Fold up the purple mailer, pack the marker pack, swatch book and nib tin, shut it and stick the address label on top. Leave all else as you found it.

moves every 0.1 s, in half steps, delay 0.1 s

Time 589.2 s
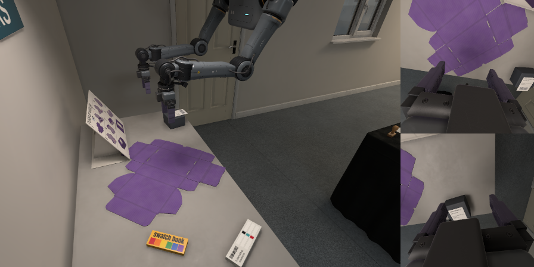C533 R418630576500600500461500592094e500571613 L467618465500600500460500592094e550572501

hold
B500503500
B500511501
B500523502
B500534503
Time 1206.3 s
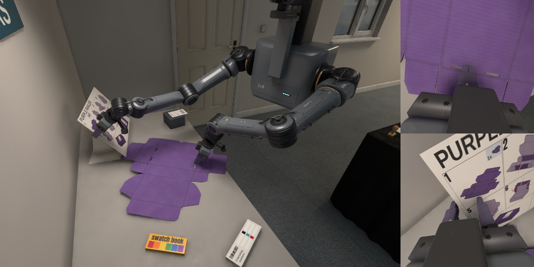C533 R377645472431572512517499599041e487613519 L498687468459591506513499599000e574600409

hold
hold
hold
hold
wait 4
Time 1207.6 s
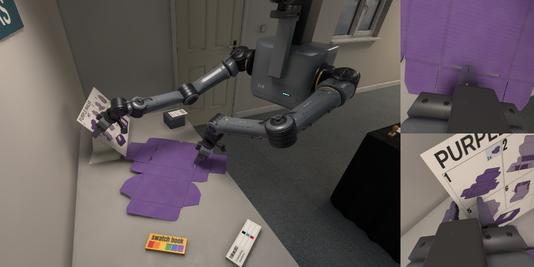C533 R376645472431572512517499599041e487612518 L498687468459591506513499599000e574600409

R500506500
R498506501
hold
R498506501
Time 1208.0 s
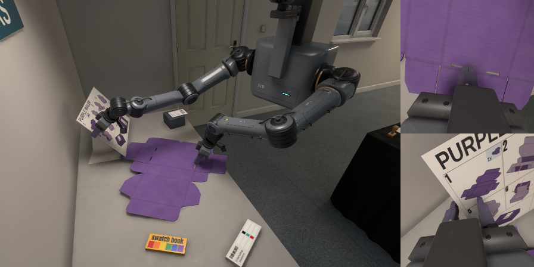C533 R375645472431572512517499599042e487611518 L499687468459591506513499599000e574600409

R496506502499500498500
hold
R498506501
R498506501498500501500
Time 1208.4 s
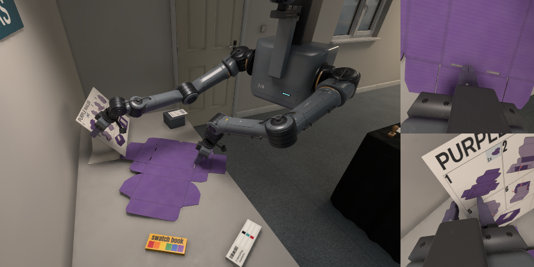C533 R375644472432572513517499598041e486610517 L499687468459591506513499599000e574600409

hold
R501508502
R499506503
R498506501
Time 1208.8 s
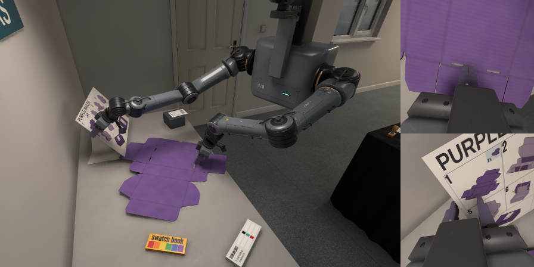C533 R374644472431571513518500598041e486610516 L499687468459591506513499599000e574599409

R498506501499500498500
R498506501
R498506501
hold
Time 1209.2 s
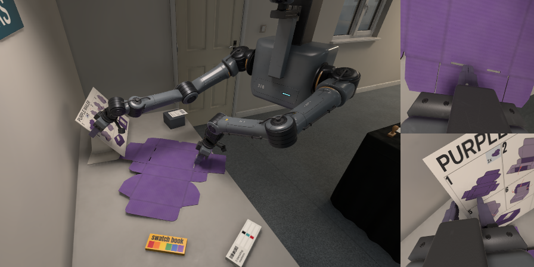C533 R374644471431571513518500598041e486609516 L499687468459591506513499599000e574599409

hold
hold
hold
hold
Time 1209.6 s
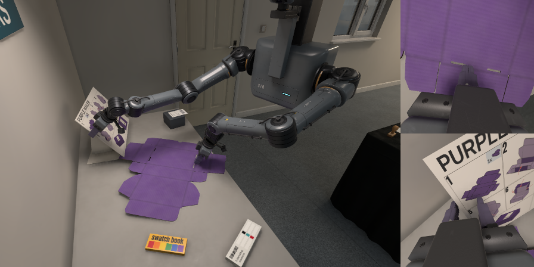C533 R373644471431572513518500598041e486608515 L499687468459591506513499599000e574599409

hold
hold
hold
hold
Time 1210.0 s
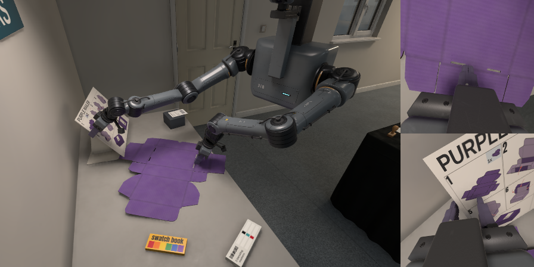C533 R373644471431572513518500598042e486608515 L499687468459591506513499599000e574600409

hold
hold
hold
hold
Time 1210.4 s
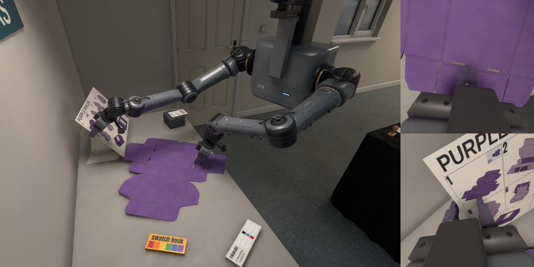C533 R373644471431572513518500598041e486608515 L499687468459591506513499599000e574600409

hold
hold
hold
hold
hold
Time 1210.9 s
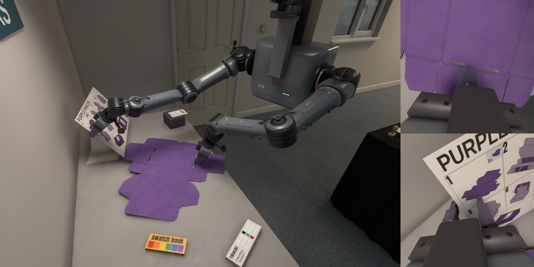C533 R373644471431572513518500598041e486608515 L499687468459591506513499599000e574600409

hold
hold
hold
hold
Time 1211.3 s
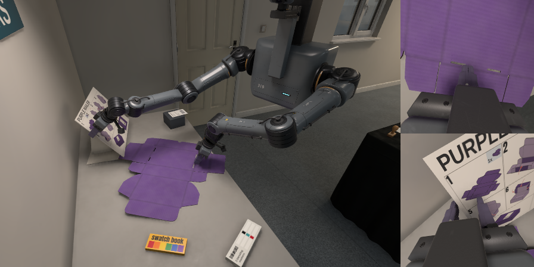C533 R373644471431572513518500598041e486608515 L499687468459591506513499599000e574600410

hold
hold
hold
R506504503
R509504504
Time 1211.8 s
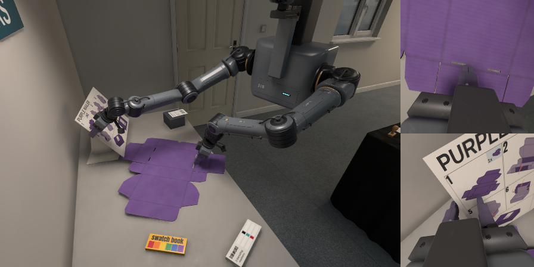C533 R373644471431572513518500598041e486608515 L498687468459591506513499599000e574600410

R508504502500500500500
hold
hold
hold
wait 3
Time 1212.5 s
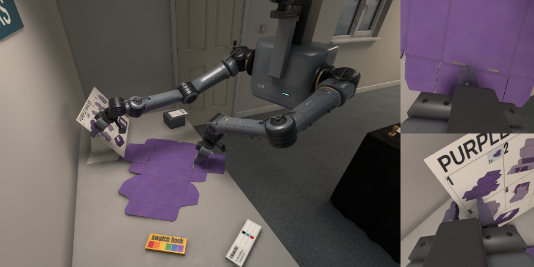C533 R374644472431572513518500598041e486609516 L498687468459591506513499599000e574600410

L511516499
L506508499
L502498499499500498500
L497488499501500502500
L488486495502500508500
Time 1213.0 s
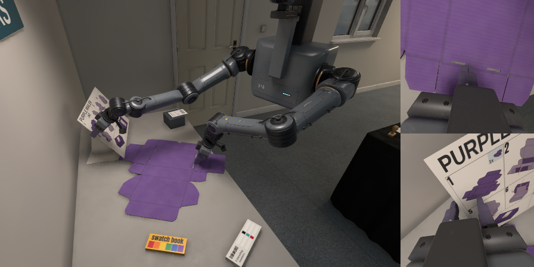C533 R375645472432572513518500598041e486610516 L499686468460591506513499599000e573599410

L480492488500502513500
L479496486501504515500e512494480
L482496487502504517500
L482498487502502517500
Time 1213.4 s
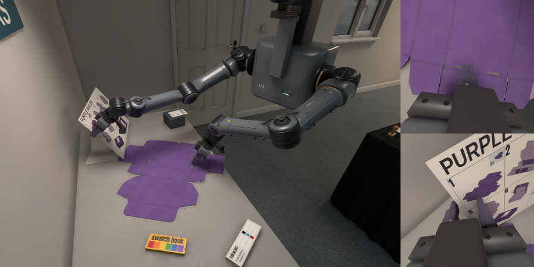C533 R375645472432572513518500598041e486609516 L495684466452588507514499599000e575598407

L483498489503502514500
L489498492500502509500
hold
hold
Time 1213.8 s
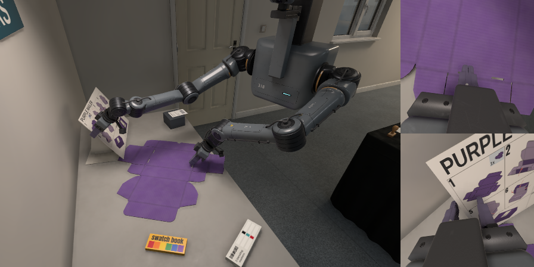C533 R375645472432572513518500598041e486609516 L492684464444582509516500599000e578599403

hold
hold
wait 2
L502506495
L503512489
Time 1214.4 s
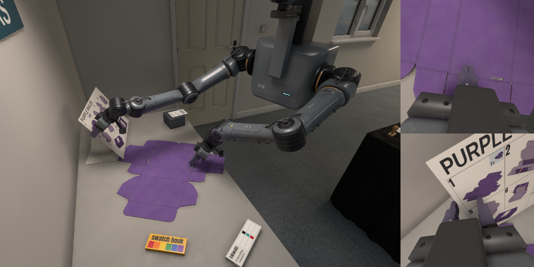C533 R375645472432572513518500598041e486609516 L492684464444582509516500599000e578599403

L502514492
L501514497
L500514500
L500516500
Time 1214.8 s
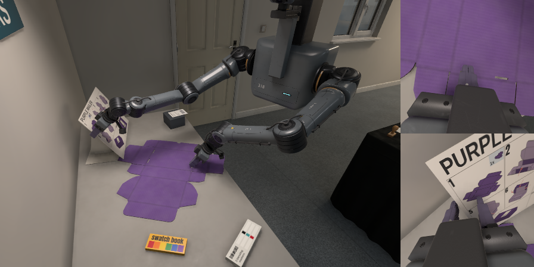C533 R375645472431572513518500598041e486609516 L492686462443582509516500599000e579600403

L502518499
L503522501
hold
hold
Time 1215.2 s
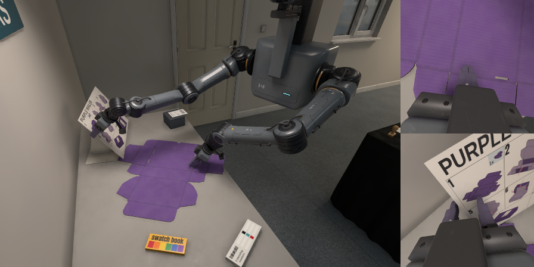C533 R375645472431572513518500598041e486609516 L492686462443582509516500599000e579600403

L502522499
hold
hold
hold
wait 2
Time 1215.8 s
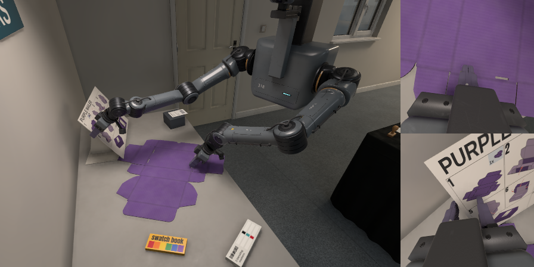C533 R375645472431572513518500598041e486609516 L492686462443582509516500599000e579600403

hold
hold
L503522501
hold
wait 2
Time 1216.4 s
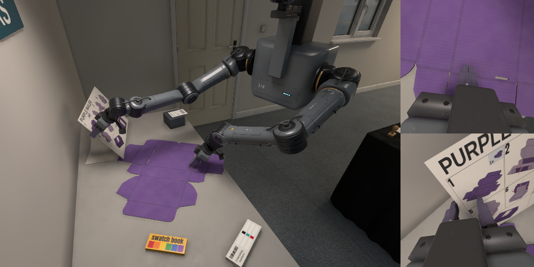C533 R374645472431572513518500598041e486609516 L492686462443581509516500599000e579600403

hold
hold
hold
hold
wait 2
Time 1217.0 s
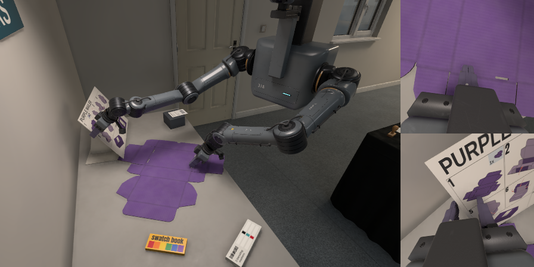C533 R374645472431572513518500598041e486609516 L492686462443581509516500599000e579600403

hold
hold
hold
hold
hold
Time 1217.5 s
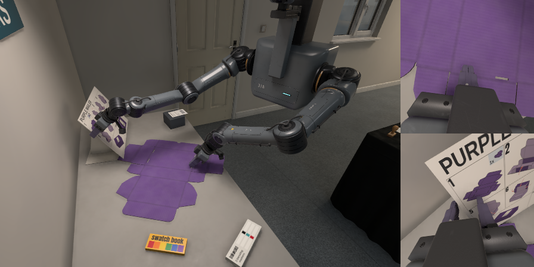C533 R374645472431572513518500598041e486609516 L492686462443581509516500599000e579600403

hold
hold
hold
hold
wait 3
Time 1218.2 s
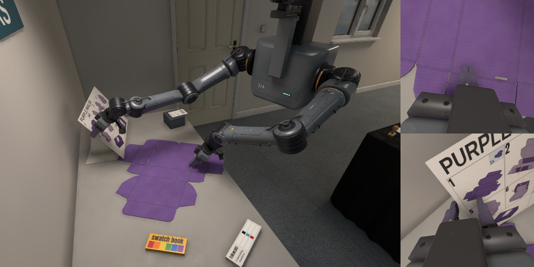C533 R374645472431572513518500598041e486609516 L492686462443581509516500599000e579600403

hold
hold
hold
hold
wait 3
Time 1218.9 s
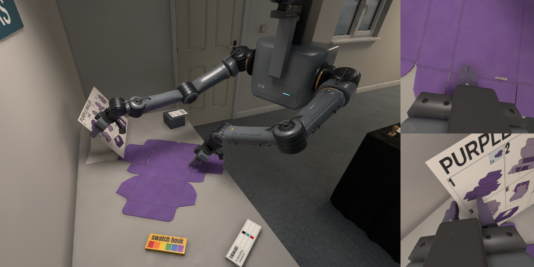C533 R374645472431572513518500598041e486609516 L492686462443581509516500599000e579601403

hold
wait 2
L504514500
R501502502 L504504500
L503498501e493492504
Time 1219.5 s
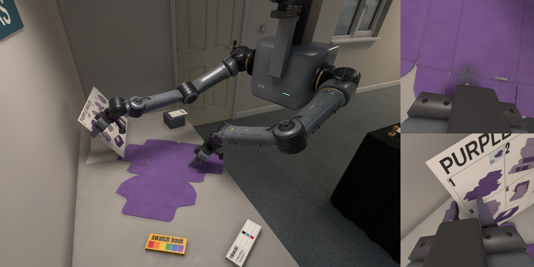C533 R374645472431572513518500598041e486609516 L492686462443581509516500599000e579601403

L501492502
L494494501
L488498504
L490504503
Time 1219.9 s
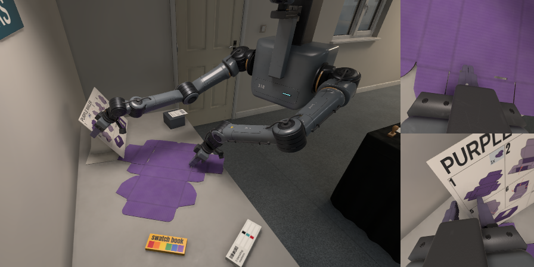C533 R375645472432572513518500598041e486609516 L491685462444582509516500599000e578599403

L496508502
L500512500
L502514499
L503516501
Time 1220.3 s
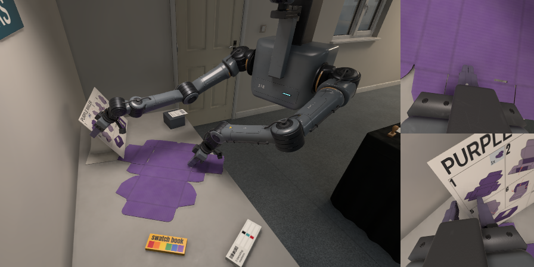C533 R374645472432572513518500598041e486609516 L490686463443582509516500599000e577600404

L503520501
L504520500
L504520500
hold
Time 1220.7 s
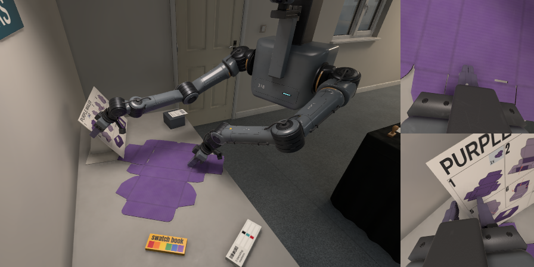C533 R374645472431572513518500598041e486609516 L490687463443581509516500599000e578601404

hold
hold
hold
hold
hold
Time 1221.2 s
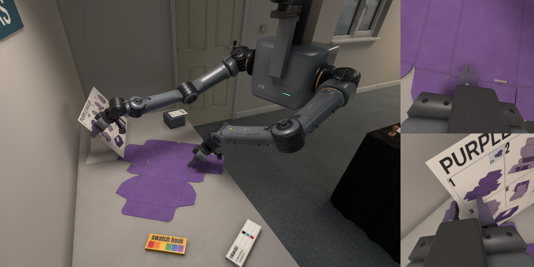C533 R374645472431572513518500598041e486609516 L490687463443581509516500599000e578601404

hold
hold
hold
hold
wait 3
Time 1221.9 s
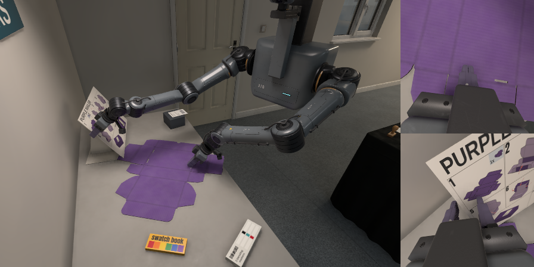C533 R374645472431572513518500598041e486609516 L490687463443581509516500599000e578601404

hold
hold
hold
hold
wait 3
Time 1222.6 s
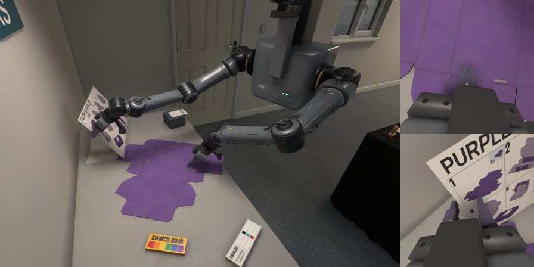C533 R374644472431572513518500598041e486609516 L489687463442581509516500599000e578601404

L509520500
L511520499
hold
L512520498
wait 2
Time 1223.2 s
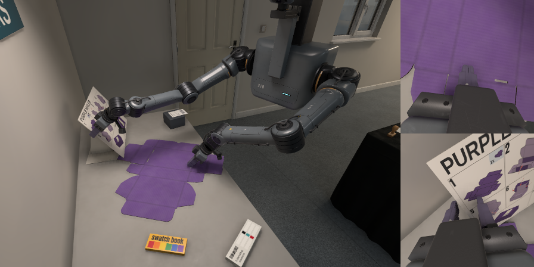C533 R374644472431572513518500598041e486609516 L489687463442581509516500599000e578601404

L515522499
L517522498
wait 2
L519522497
hold
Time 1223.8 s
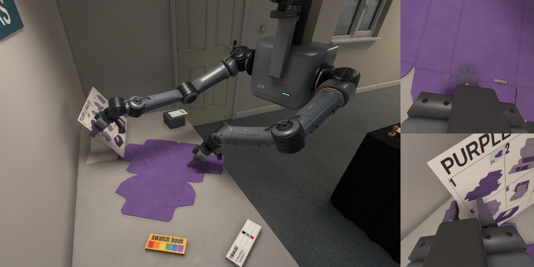C533 R374644472431572513518500598041e486609516 L490687463442581510516500599000e578601404

L520522499
hold
L519522497
L521522498
hold
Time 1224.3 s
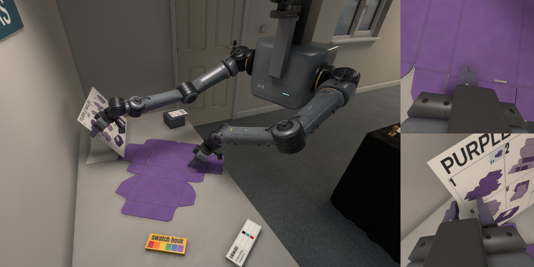C533 R374644472431572513518500598041e486609516 L490687463441580509516500599000e579601403

L521522498
L523522497
hold
hold
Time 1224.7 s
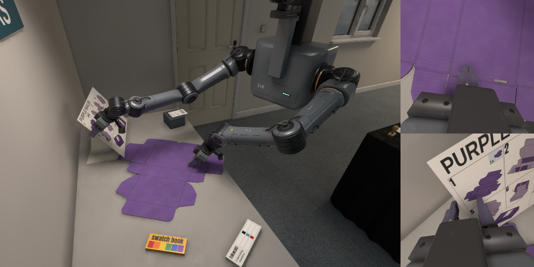C533 R374644472431572513518500598041e486609516 L490687463441580509516500599000e579601403

hold
L523522497
hold
L523522497
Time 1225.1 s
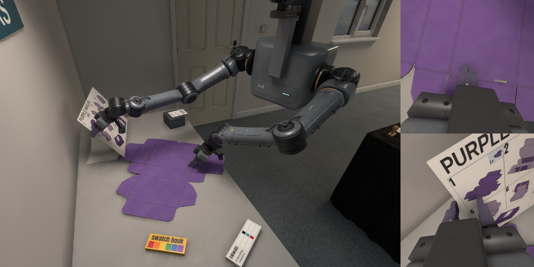C533 R374644472431571513518500598041e486609516 L491687463441580509516500599000e579601403

L523522497
hold
L523522497
hold
L523522497
hold
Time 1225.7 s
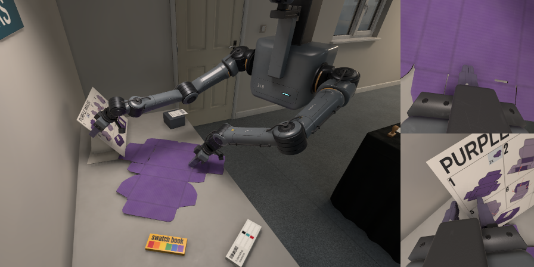C533 R374644472431571513518500598041e486609516 L491687463441580510516500599000e580601402

hold
hold
hold
hold
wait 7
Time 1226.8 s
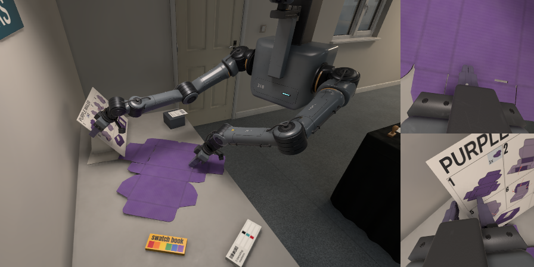C533 R374644472431571513518500598041e486609516 L491687463441580510516500599000e580601402

hold
hold
hold
hold
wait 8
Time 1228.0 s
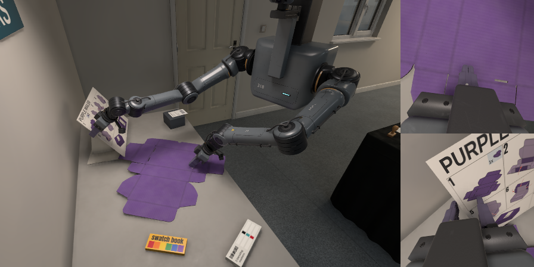C533 R374644472431571513518500598041e486609516 L491687463441580510516500599000e580601402

hold
hold
hold
hold
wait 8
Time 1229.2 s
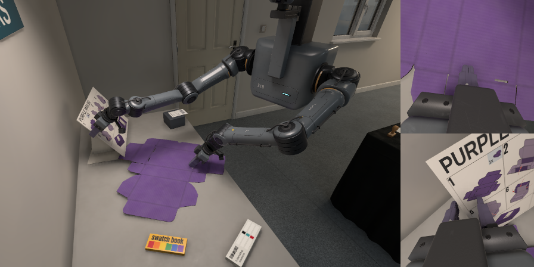C533 R374644472431571513518500598041e486609516 L492687463441580510516500599000e580601402

hold
hold
hold
hold
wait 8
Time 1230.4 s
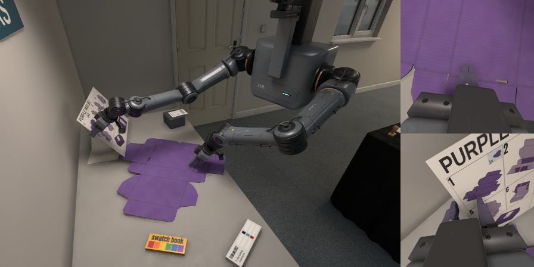C533 R374644472431571513518500598041e486609516 L492687463441580510516500599000e580601402

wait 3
R502508504
hold
R499508503
hold
R500508504499502498500
